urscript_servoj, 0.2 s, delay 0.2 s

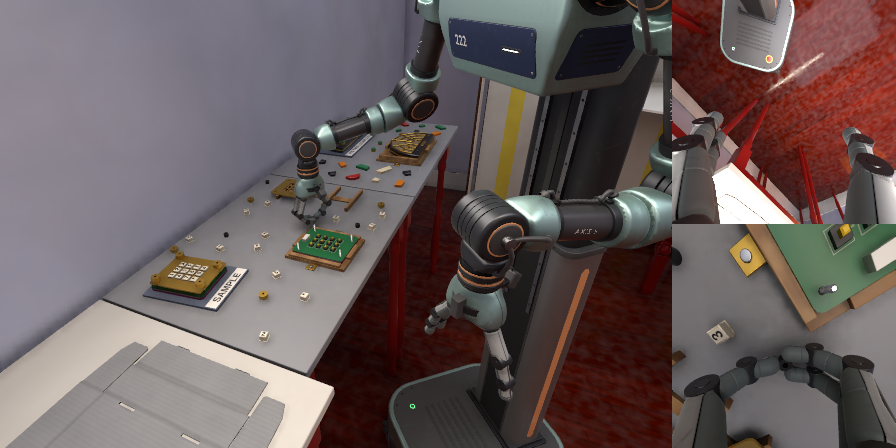R joints -8 26 87 26 -79 -20, 363 -397 10, 0 0 -100, 95 32 0, 2, tips 0 -13 129, 12 6 130, -12 8 131. L joints -28 5 128 4 -99 -75, 263 250 115, 0 0 -100, -21 98 0, 126, tips 0 75 145, 12 -74 147, -12 -74 147. Torso joints 924. Base. Camera 546 602 621, -21 -82 -53, -96 28 -6
servoj([-0.1454, 0.4476, 1.5151, 0.4530, -1.3745, -0.3471]) # right
rq_move(250) # right
set_thumb([0.000, -0.013, 0.129]) # right
set_index([0.012, 0.006, 0.130]) # right
set_middle([-0.012, 0.008, 0.131]) # right
servoj([-0.4898, 0.0789, 2.2279, 0.0686, -1.7362, -1.3086]) # left
rq_move(0) # left
set_thumb([0.000, 0.075, 0.145]) # left
set_index([0.012, -0.074, 0.147]) # left
set_middle([-0.012, -0.074, 0.147]) # left
set_torso([0.924])
set_base([0.000, 0.000, 0.0000])

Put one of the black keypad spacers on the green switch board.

servoj([-0.2373, 0.4420, 1.7733, 0.4289, -1.5167, -0.3614]) # right
rq_move(255) # right
set_thumb([0.000, -0.012, 0.129]) # right
set_index([0.012, 0.004, 0.129]) # right
set_middle([-0.012, 0.005, 0.129]) # right
servoj([-0.4904, 0.0827, 2.2278, 0.0725, -1.7354, -1.3063]) # left
